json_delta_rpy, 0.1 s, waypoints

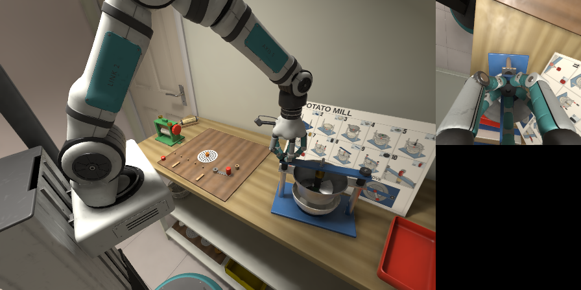R 569 -131 1223, 0 0 -100, 93 -36 0, 24, tips 0 -19 145, 18 -7 146, 12 16 146, -12 16 146, -20 -7 145. Base. Camera 96 -457 1650, 44 70 -56, 81 -58 -10

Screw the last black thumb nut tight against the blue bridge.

{"arm": {"position": {"x": 0.6, "y": -0.9, "z": 1.1}, "rotation": {"roll": -0.1, "pitch": 0.0, "yaw": -49.2}, "grip": 0.06, "thumb": {"thumb_x": 0.0, "thumb_y": 6.9, "thumb_z": -3.4}, "index": {"index_x": -11.2, "index_y": 4.7, "index_z": -6.3}, "middle": {"middle_x": -9.0, "middle_y": -8.0, "middle_z": -6.0}, "ring": {"ring_x": 5.8, "ring_y": -8.9, "ring_z": -5.2}, "little": {"little_x": 10.0, "little_y": 3.1, "little_z": -5.2}}, "base": {"forward": 0.7, "left": -0.3, "turn_left": 0.0}}
